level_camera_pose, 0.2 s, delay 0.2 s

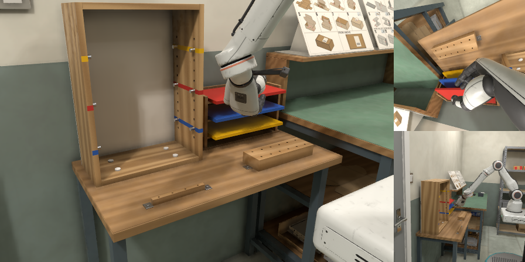R 208 243 1042, 42 -3 91, -11 99 9, 32, tips 21 39 177, 30 91 178, 5 93 178, -18 93 173, -39 96 155. Base. Camera 480, 0 35 94, 100 0 0
R552561510542497591489599509032t500500500i500500500m500500500r500500500l500500500 B500500500

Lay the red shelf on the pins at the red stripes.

R562569525534514593503599484030t500502500i500501499m500499500
